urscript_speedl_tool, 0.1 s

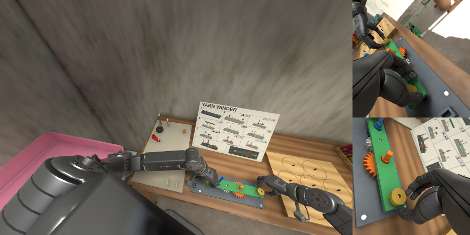R 413 635 146, 0 100 0, -53 0 85, 25, tips 13 21 105, 20 58 105, 5 58 105, -8 33 55, -18 33 50. L 152 635 168, 0 100 0, -95 0 31, 25, tips 12 -21 104, 20 -58 106, 5 -58 105, -8 -34 55, -18 -33 50. Base. Camera 700, 0 72 70, 100 0 0

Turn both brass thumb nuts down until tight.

speedl(in_tool([0.185, -0.003, -0.004, 0.00, 0.00, 0.00]), a=5) # right
rq_move(179) # right
set_thumb([0.000, 0.000, 0.000]) # right
set_index([0.000, 0.000, 0.000]) # right
set_middle([0.000, 0.000, 0.000]) # right
set_ring([0.000, 0.000, 0.000]) # right
set_little([0.000, 0.000, 0.000]) # right
speedl(in_tool([-0.180, 0.001, 0.001, 0.00, 0.00, 0.00]), a=5) # left
rq_move(178) # left
set_thumb([0.000, 0.000, 0.000]) # left
set_index([0.000, 0.000, 0.000]) # left
set_middle([0.000, 0.000, 0.000]) # left
set_ring([0.000, 0.000, 0.000]) # left
set_little([0.000, 0.000, 0.000]) # left
set_base([0.000, 0.000, 0.00])
